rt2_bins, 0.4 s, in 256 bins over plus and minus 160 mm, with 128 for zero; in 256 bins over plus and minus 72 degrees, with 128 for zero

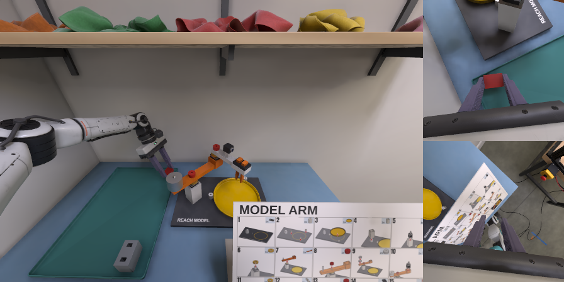R 334 -299 323, 0 0 -100, -65 -76 1, 40. L 552 385 53, 0 -34 -94, -100 0 0, 47. Base. Camera 155 29 531, 80 27 -54, 32 -95 0

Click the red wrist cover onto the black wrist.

0 128 128 128 128 128 128 175 100 124 172 128 128 82 181 128 128 128
